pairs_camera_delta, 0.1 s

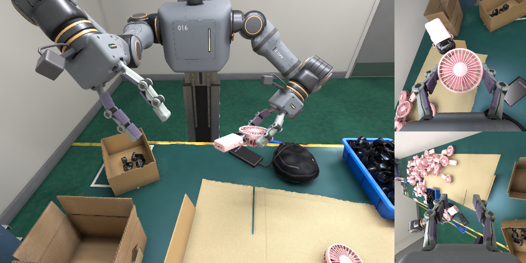R -87 -17 369, 59 77 24, -79 48 40, 58. L 160 12 609, -65 74 17, -12 -33 94, 84. Camera 660, -5 -78 -62

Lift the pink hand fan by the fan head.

R: position x=-27 y=+5 z=+13 rotation rx=-7.4 ry=+6.2 rz=-11.6 | L: position x=-52 y=-35 z=-13 rotation rx=-8.4 ry=+11.0 rz=+10.3 grip=-10
